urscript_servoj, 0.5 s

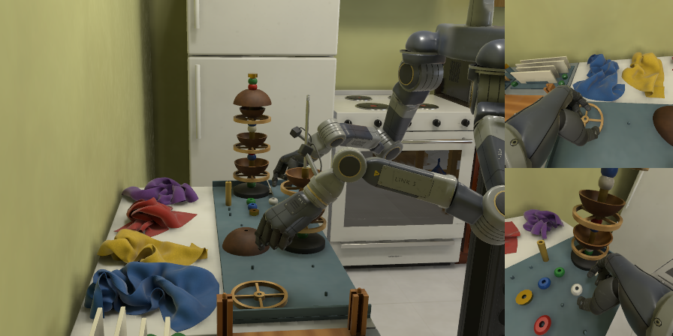R joints 72 31 -98 110 -10 -88 108, 479 -257 68, 39 16 -91, 38 -93 0, 28, tips 15 17 125, 15 76 125, 6 43 74, -9 40 66, -22 39 59. L joints 64 50 -74 91 40 -61 52, 582 283 120, 17 -39 -91, -90 -43 2, 22, tips 15 -21 124, 15 -73 125, 6 -44 74, -10 -40 66, -22 -39 60. Torso joints 621. Base. Camera 747 1347 601, -11 -95 -28, -99 11 1
servoj([1.2494, 0.5496, -1.7116, 1.9144, -0.1711, -1.5405, 1.8798]) # right
rq_move(181) # right
set_thumb([0.015, 0.017, 0.125]) # right
set_index([0.015, 0.076, 0.125]) # right
set_middle([0.006, 0.043, 0.074]) # right
set_ring([-0.009, 0.040, 0.066]) # right
set_little([-0.022, 0.039, 0.059]) # right
servoj([1.1111, 0.8772, -1.2892, 1.5826, 0.6954, -1.0635, 0.9084]) # left
rq_move(197) # left
set_thumb([0.015, -0.021, 0.124]) # left
set_index([0.015, -0.073, 0.125]) # left
set_middle([0.006, -0.044, 0.074]) # left
set_ring([-0.010, -0.040, 0.066]) # left
set_little([-0.022, -0.039, 0.060]) # left
set_torso([0.621])
set_base([0.000, 0.000, 0.0000])

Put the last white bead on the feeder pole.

servoj([1.2506, 0.5491, -1.7132, 1.9135, -0.1718, -1.5390, 1.8805]) # right
set_index([0.015, 0.077, 0.125]) # right
set_little([-0.021, 0.039, 0.059]) # right
servoj([1.0710, 0.7791, -1.2816, 1.4673, 0.3753, -1.0228, 1.2125]) # left
set_middle([0.006, -0.043, 0.074]) # left
set_little([-0.021, -0.039, 0.059]) # left
